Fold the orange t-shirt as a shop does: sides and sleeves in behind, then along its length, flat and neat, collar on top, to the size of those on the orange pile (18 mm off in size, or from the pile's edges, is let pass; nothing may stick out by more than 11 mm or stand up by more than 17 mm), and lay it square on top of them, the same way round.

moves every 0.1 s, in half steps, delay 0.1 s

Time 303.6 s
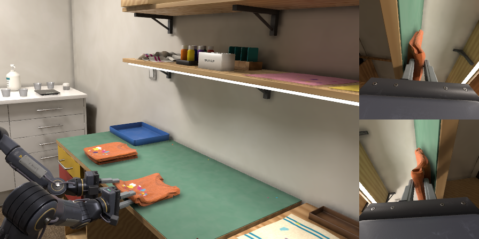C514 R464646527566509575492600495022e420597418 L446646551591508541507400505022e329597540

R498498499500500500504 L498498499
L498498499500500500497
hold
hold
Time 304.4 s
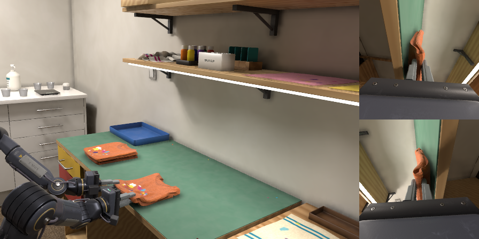C514 R464646526566509575492600495009e420597417 L446646551591509541507400505008e329597540

R498498499501500498497 L498498499500500500497
hold
hold
hold
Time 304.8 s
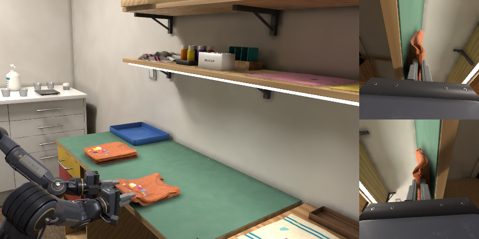C514 R464646526566509575493600495007e420597418 L446646551591509541507400505007e329597540

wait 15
R498496499 L498496499
R498494499 L500494500
R498490499 L501490498
R500486500 L499486497
R500480500 L498482499
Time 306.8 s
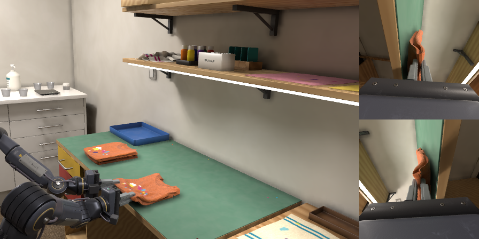C514 R464644526566508575493600495007e420597417 L446644551591509541507400506007e329597540

R500478500 L500478500
R500476500 L500474500
R500472500 L500472500
R500470500 L501470503
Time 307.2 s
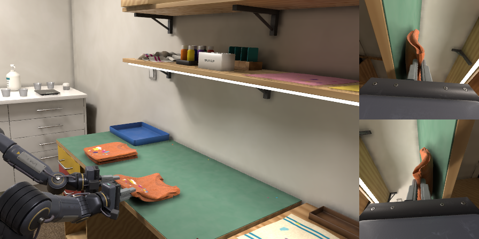C514 R465640527566509575493600495007e418596415 L446640551591509541507400505007e326596539

R502468501 L502468501
R503466502 L502466501501500498500
R502466501 L502466501
R502466501 L501468503
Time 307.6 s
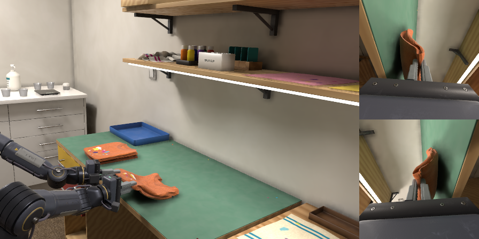C514 R466633527566509575493600495007e415595413 L447633552591508541507400505007e324595537

R503466502 L503466502
R503466502 L503466502
R503466502 L503466504
R503466502 L503466504
